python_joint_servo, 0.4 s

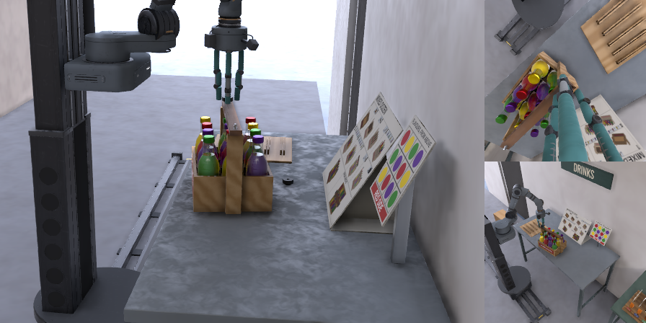R joints -22 59 17 118 -14 52 122, 449 -126 238, 0 0 -100, -11 99 0, 44. Torso joints 800. Base. Camera 681 -1989 660, -9 95 -31, 99 11 3
arm.servo_j([-0.387, 1.038, 0.295, 2.063, -0.240, 0.914, 2.135])
arm.gripper.move(0.044)
torso.move(0.800)
base.move(0.000, 0.000, 0.000)

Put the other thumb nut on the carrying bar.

arm.servo_j([-0.367, 1.011, 0.234, 2.022, -0.277, 1.036, 2.105])
